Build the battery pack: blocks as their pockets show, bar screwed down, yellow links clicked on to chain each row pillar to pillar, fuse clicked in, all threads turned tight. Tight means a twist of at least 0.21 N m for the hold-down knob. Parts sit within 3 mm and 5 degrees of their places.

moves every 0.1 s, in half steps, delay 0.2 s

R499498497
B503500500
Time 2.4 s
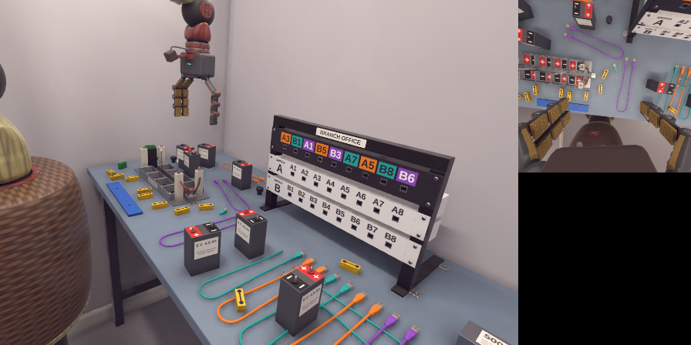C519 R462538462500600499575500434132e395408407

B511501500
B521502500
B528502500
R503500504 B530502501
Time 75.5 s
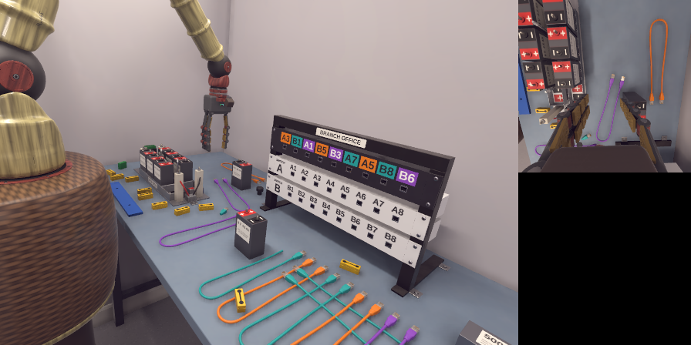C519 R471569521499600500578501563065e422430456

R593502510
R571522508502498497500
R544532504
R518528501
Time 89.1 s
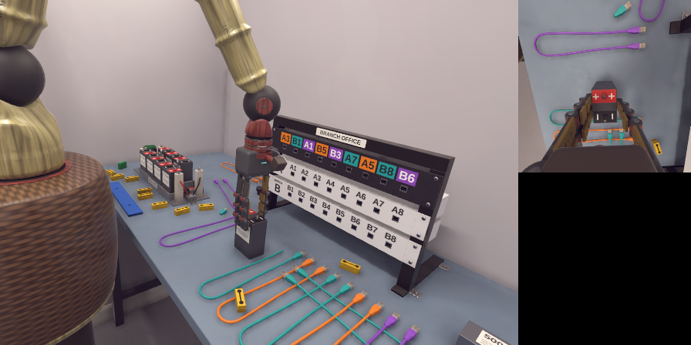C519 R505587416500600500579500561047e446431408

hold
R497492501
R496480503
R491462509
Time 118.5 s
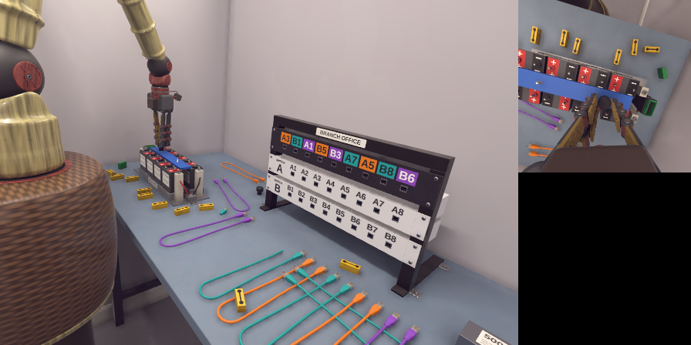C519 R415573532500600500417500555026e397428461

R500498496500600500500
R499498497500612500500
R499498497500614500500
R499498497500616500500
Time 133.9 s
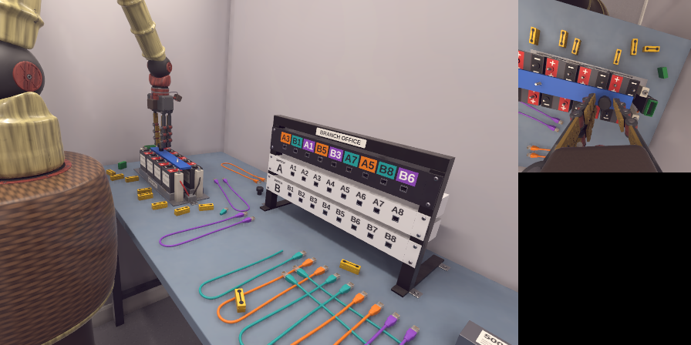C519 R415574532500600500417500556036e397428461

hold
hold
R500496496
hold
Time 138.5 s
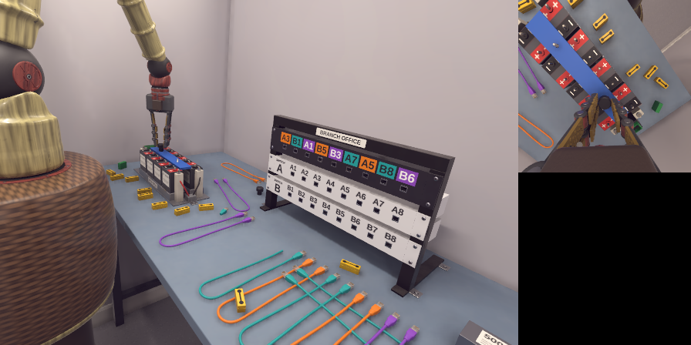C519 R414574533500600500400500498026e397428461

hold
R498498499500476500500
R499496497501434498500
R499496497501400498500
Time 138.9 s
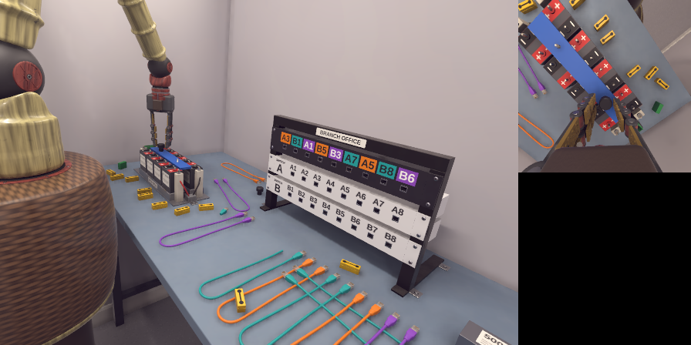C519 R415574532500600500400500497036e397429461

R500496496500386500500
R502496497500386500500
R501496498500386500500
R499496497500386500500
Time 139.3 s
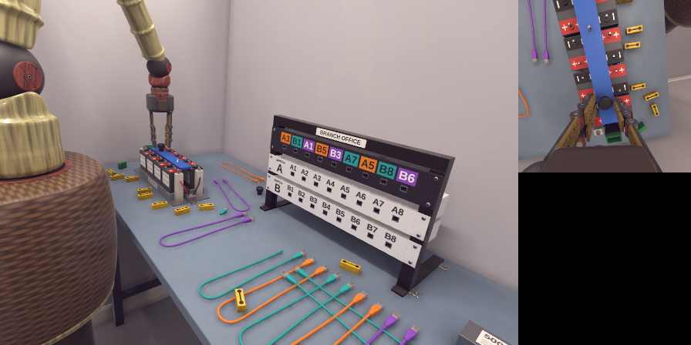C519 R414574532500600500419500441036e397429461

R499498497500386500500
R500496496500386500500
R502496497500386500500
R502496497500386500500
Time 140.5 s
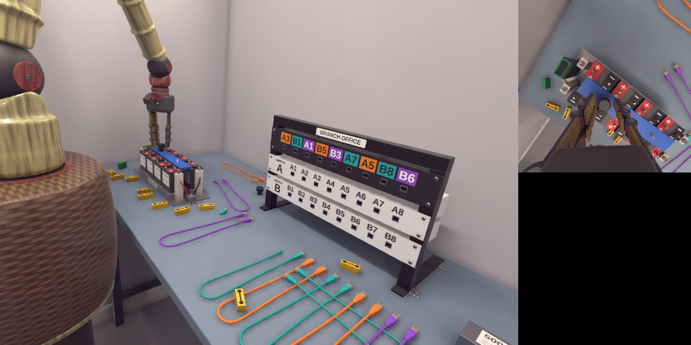C519 R415574532500600500600500491036e397429461

R501496498500386500500
R499496497502386501500
R499496497502386501500
R500498496501386498500
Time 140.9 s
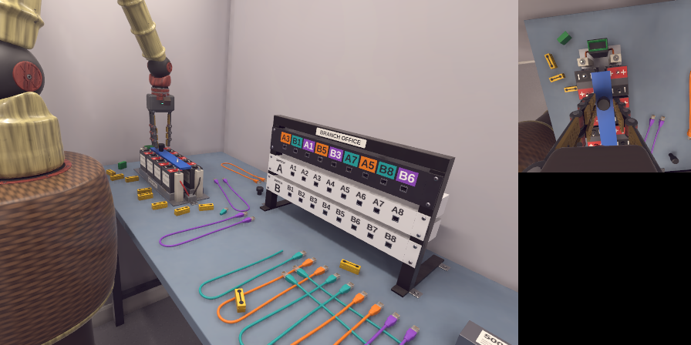C519 R415574532500600499576500565036e397429461

R502496497501384498500
R499496497500384500500
R499496497500386500500
R499498497500386500500
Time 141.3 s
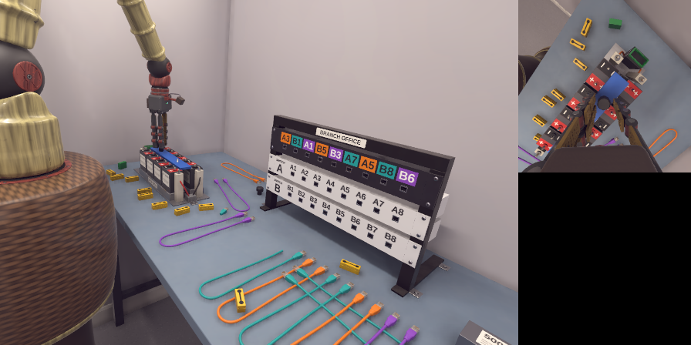C519 R415574532500600500505500600036e397429461

R500498496502386501500
R502496497502410501500
R502496497500452500500
hold
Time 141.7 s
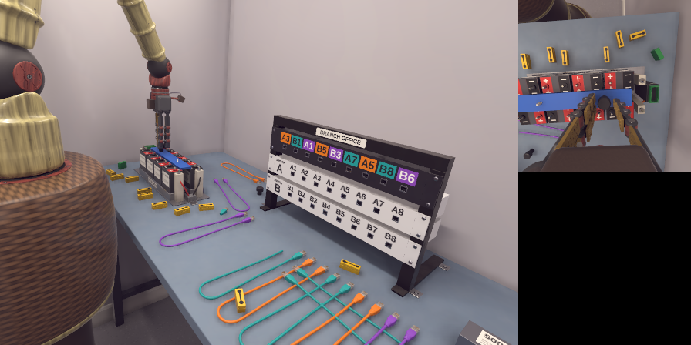C519 R415574532500600500431500572036e397429461

hold
R499496497500502500477
hold
hold
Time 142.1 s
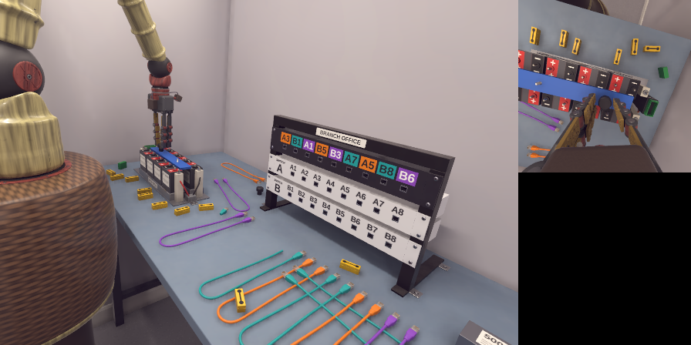C519 R415574532500600499417500556036e397429461

hold
hold
hold
hold
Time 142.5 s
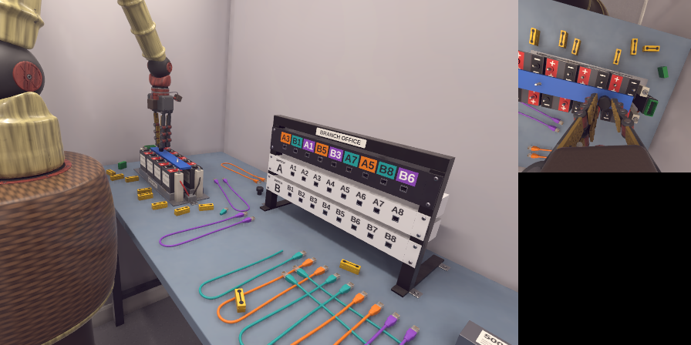C519 R415574532500600499418500557027e397429461

hold
R500496496500524500500
R500496496500566500500
R500496496500598500500
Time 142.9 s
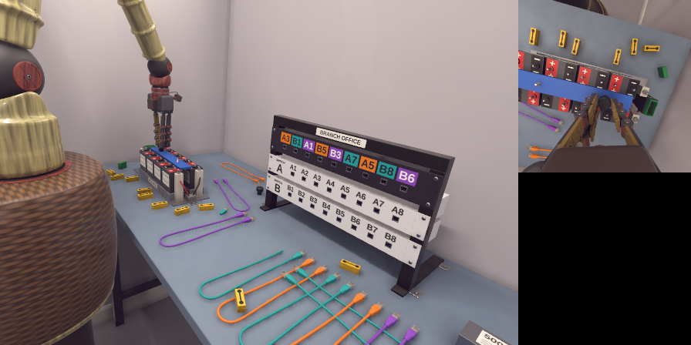C519 R415574532500600499418500557026e397429461

R499496497500610500500
R499496497500612500500
R499496497500614500500
R498496499500614500500
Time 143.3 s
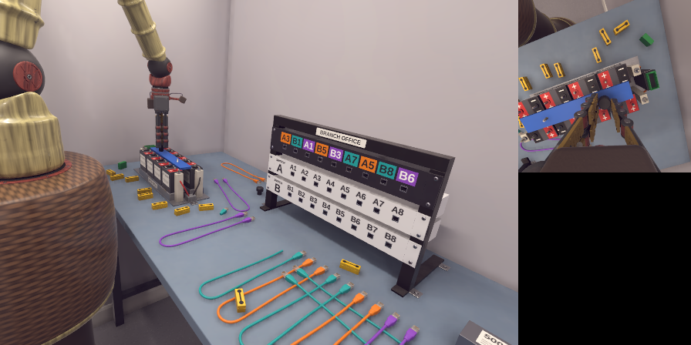C519 R415574532500600500472500596026e397429461

R498496499500612500500
R500496500500612500500
R499496502500612500500
R499496502500612500500
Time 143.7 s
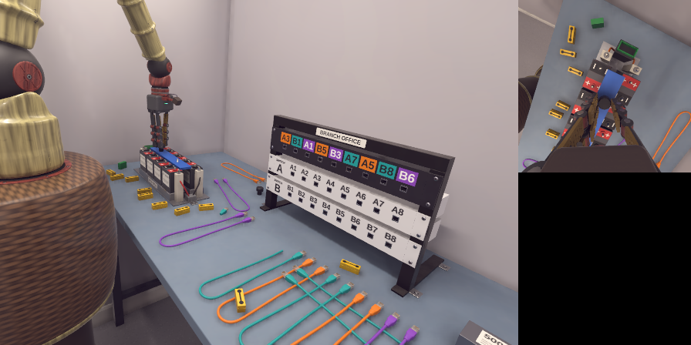C519 R415574532500600500549500587026e397429461

R499496502502612501500
R501496503502614501500
R501496503502614501500
R501496503502614501500
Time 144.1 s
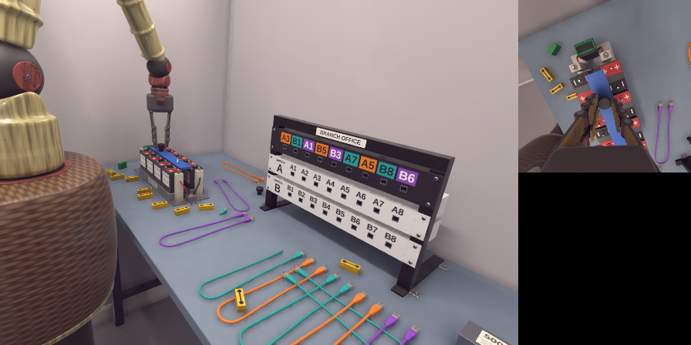C519 R414574532500600499596500526026e397429461

R503496504502612501500
R503496504503612499500
R503496502503612499500
R503496502503614499500
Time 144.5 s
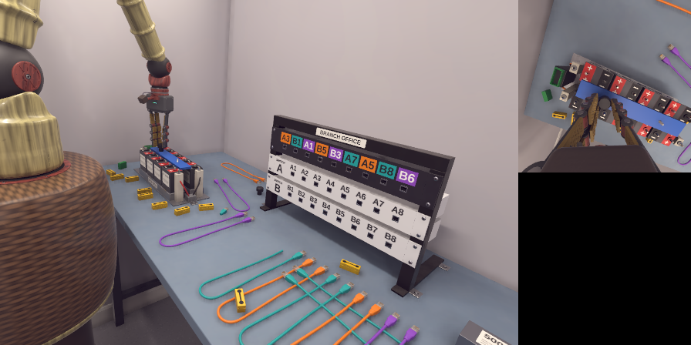C519 R414574532500600499586500450026e397429461

R503496502501614498500
R503498499500592500500
R503496499503550499500
hold
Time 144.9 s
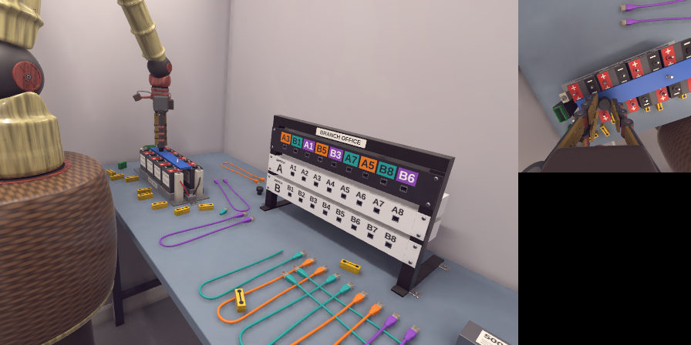C519 R414574532500600499527499404026e397429461

hold
hold
R502496501500502500510
hold
hold
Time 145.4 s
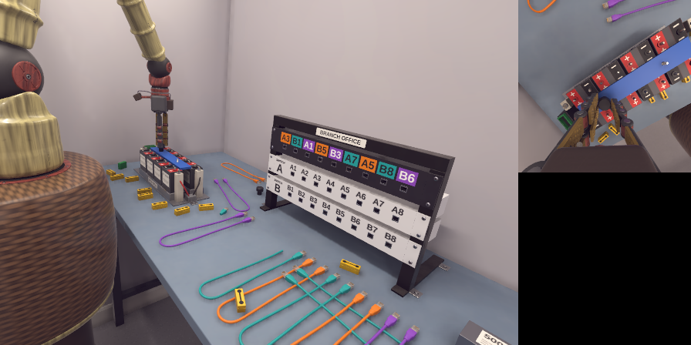C519 R414574532500600500515500401026e397429461

hold
hold
hold
R498492495
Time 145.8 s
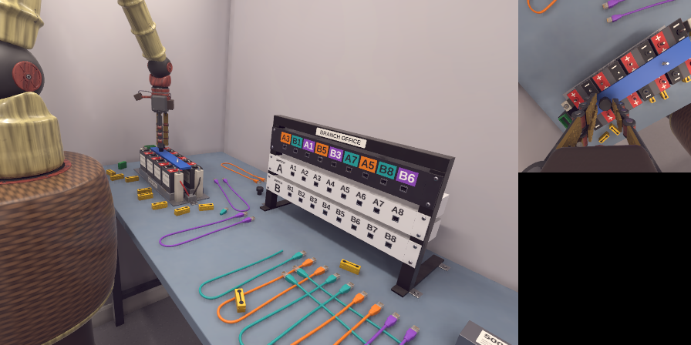C519 R415574533500600499514500401035e397429462

R501480494
R511468492500500500506
R528458490500498500500
R554466484500492500500
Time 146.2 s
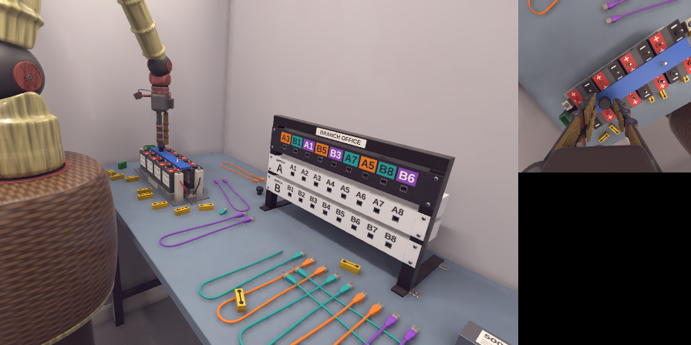C519 R415572532500600500514500401036e397428461

R582488479500482500500
R601510474500474500500
R610520472500466500500
R611522470501462498500
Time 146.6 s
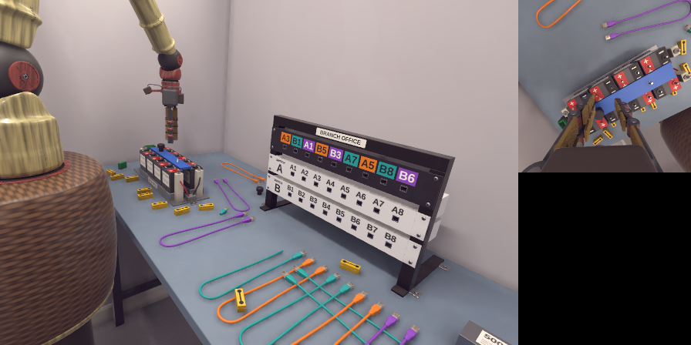C519 R427568529500600500522500402042e401426457

R610520472501462498500
R608520471501462498500
R610520472501462498500
R611522470499462497500
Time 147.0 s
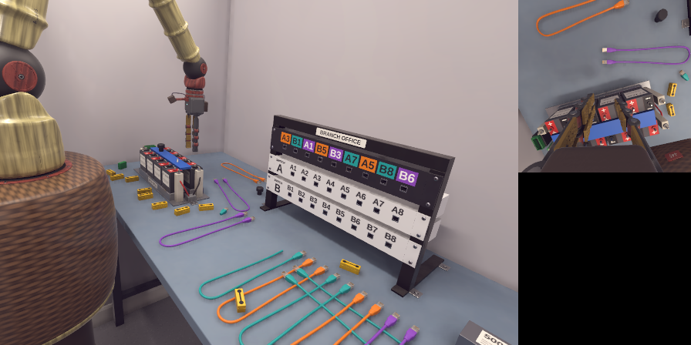C519 R450573524499600500546500411042e412430457

R610522472499462497500
R608522471501462498500
R610520472501462498500
R610518472502462497500
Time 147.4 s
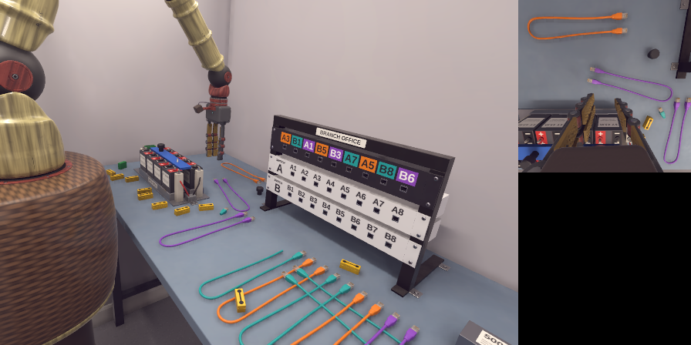C519 R472578519499600500568500427042e424435458

R610520472500462496500
R608522471499462497500
R607522472501464498500
R596528475501470498500
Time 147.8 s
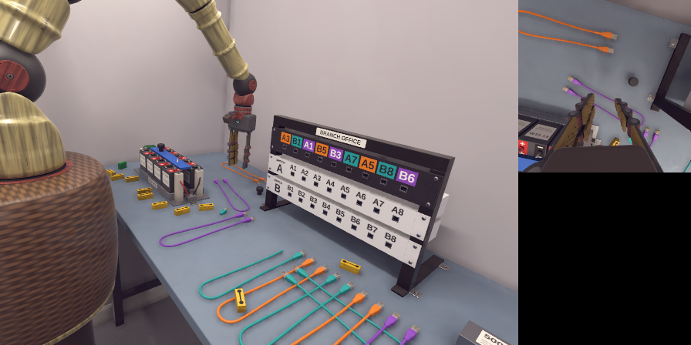C519 R495583513499600500585500448042e437442457

R573540479501480498500
R544544488499488497500
R519536495
R503520499
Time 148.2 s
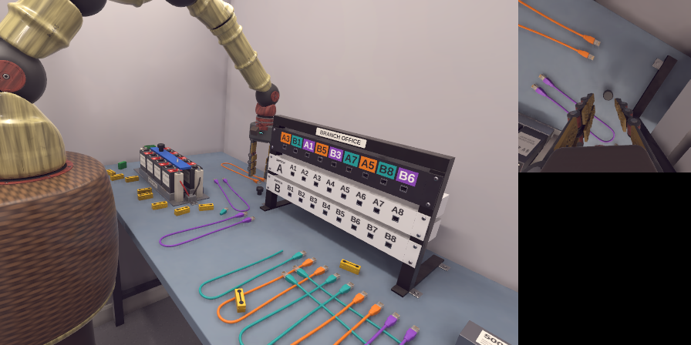C519 R513590509499600500593501464042e449452457

hold
hold
hold
hold
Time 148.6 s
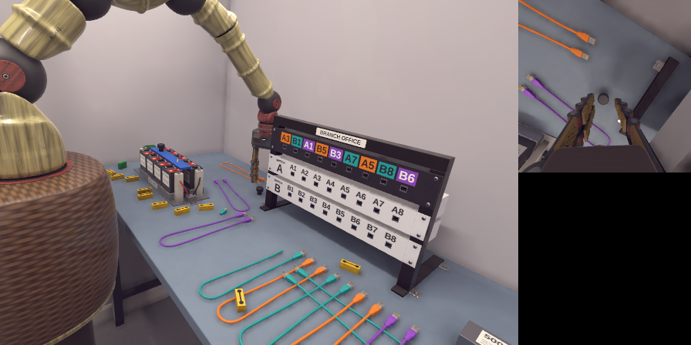C519 R514594509500600499594500466042e452456457

hold
hold
R497496501
R496496500
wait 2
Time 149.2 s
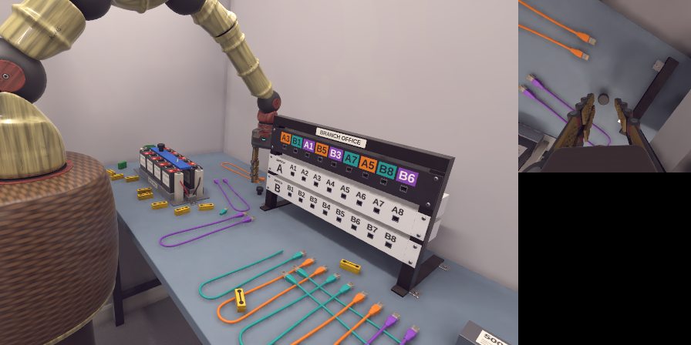C519 R514594509500600500594500466042e452456458

hold
R498506499
R497514498
R495526497
R497528496
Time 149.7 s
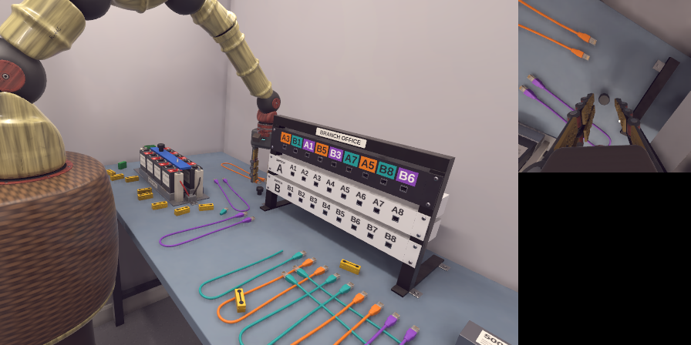C519 R514595509500600500594500466042e452457458

R497528496
R499518497
R498508499
hold
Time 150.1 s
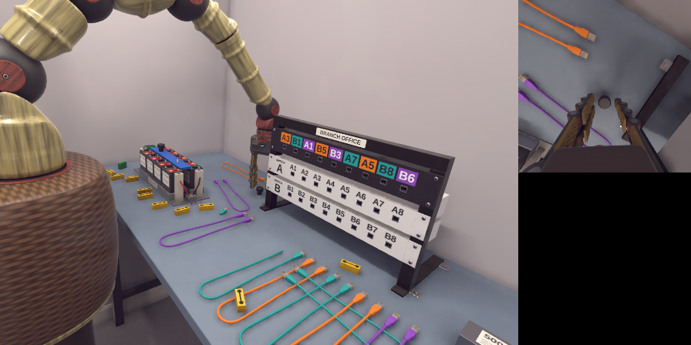C519 R513601509500600499594500466042e453460459

hold
R497496498502500501471
hold
R499496497
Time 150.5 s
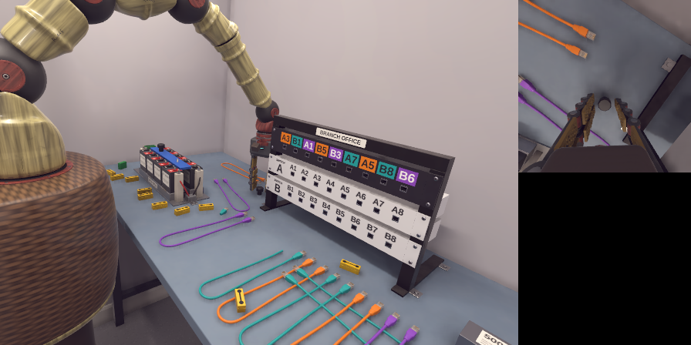C519 R513602509500600500594500466042e453461459

hold
hold
hold
hold
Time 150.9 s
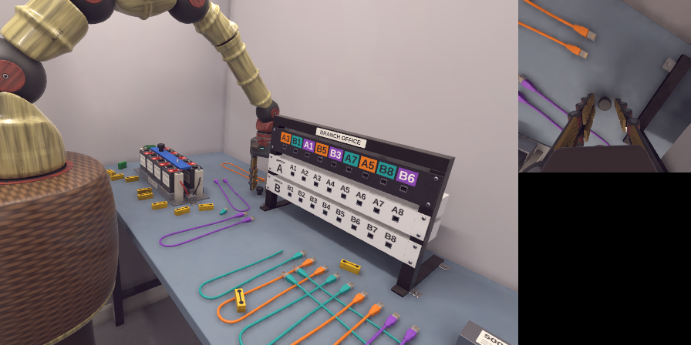C519 R513602509499600500594501466039e453461459

hold
hold
hold
R498494499
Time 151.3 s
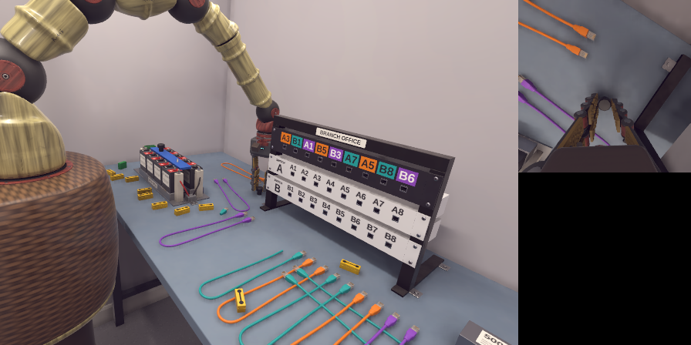C519 R513602509499600500594501466026e453461459

R498486499
R497472498500498500500
R488450498500490500500
R479434497500482500500
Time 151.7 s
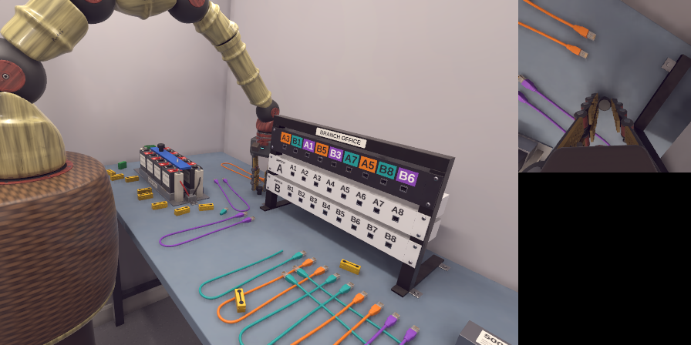C519 R513602509499600500594501466026e453460459

R463430496498472499500
R453438494498464499500
R444452494500460500500
R439462494499460502500
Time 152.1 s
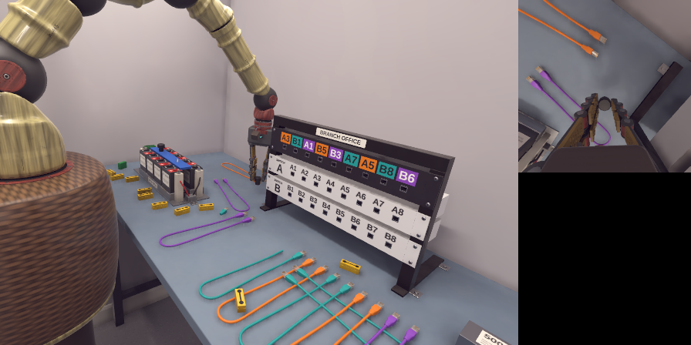C519 R510590508500600500597500477026e448452456

R435470494499460502500
R434472495499460502500
R432472494500460500500
R433472493500460500500
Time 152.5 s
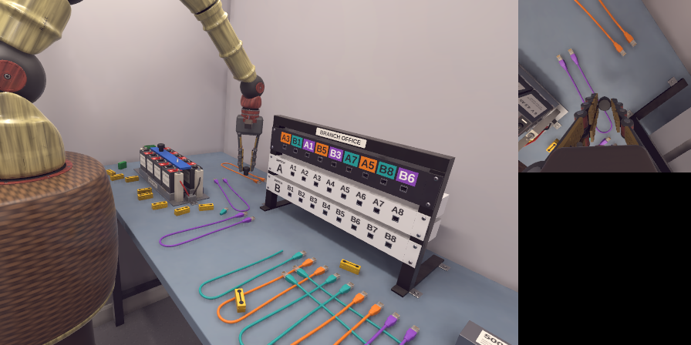C519 R498582507500600500600500505026e440442454

R433472493499460502500
R433472493499460502500
R435472494499460502500
R435472494500460500500
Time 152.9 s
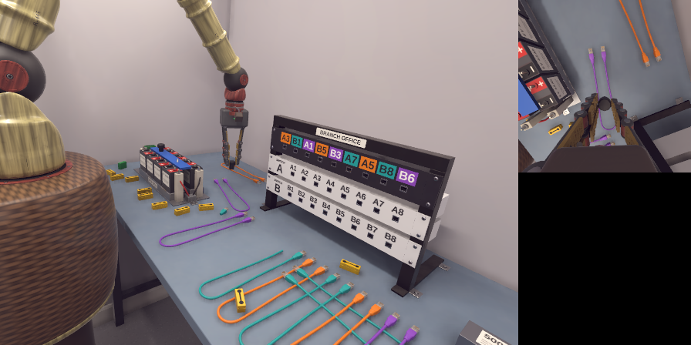C519 R484577507501600500594499533026e431435451

R433472493499460502500
R433472493499460502500
R434472491501462503500
R436472492502462501500
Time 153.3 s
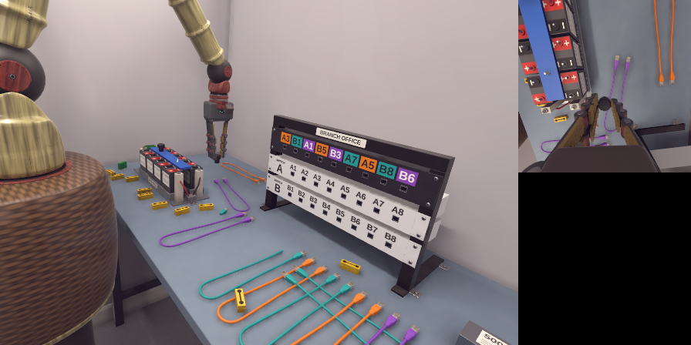C519 R470572506501600500581499559026e422428448

R436472492500460500500
R435472494499460502500
R433472493499460502500
R433476493499462502500
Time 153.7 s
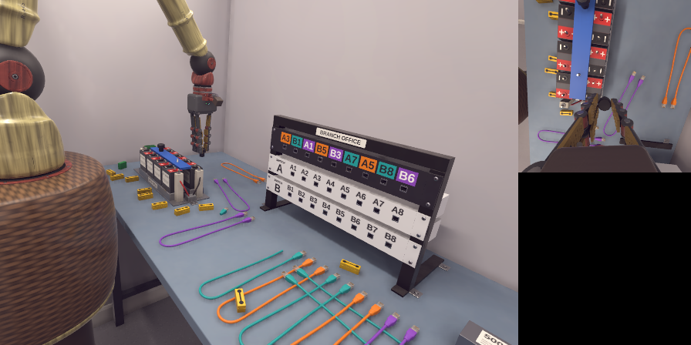C519 R457567505501600500562499579026e413423444

R434490491499468502500
R438506493499474502500
R460518494
R483518497502494501500
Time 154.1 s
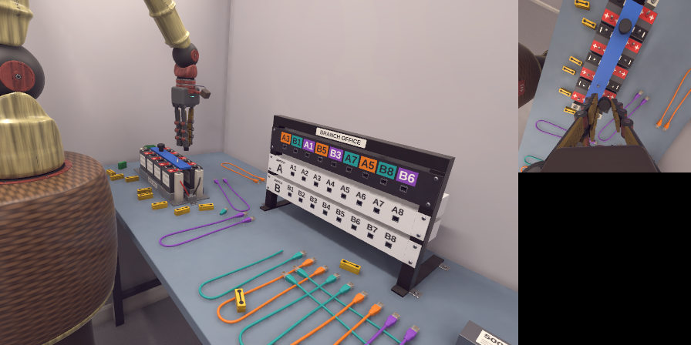C519 R443563504501600499539500592026e405419440

R497514496
R502508497
hold
hold
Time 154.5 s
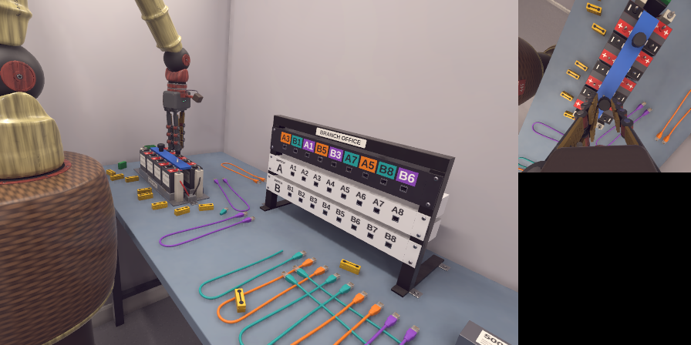C519 R438567503500600499532500595026e404420442

hold
hold
hold
R500498496
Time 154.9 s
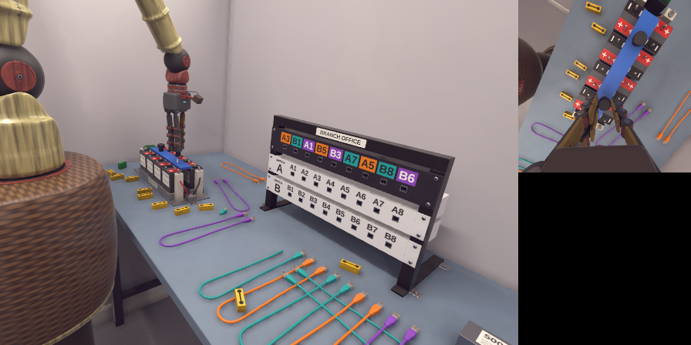C519 R438568503500600500532500595026e404420442

hold
R500496496
hold
R502496497
hold
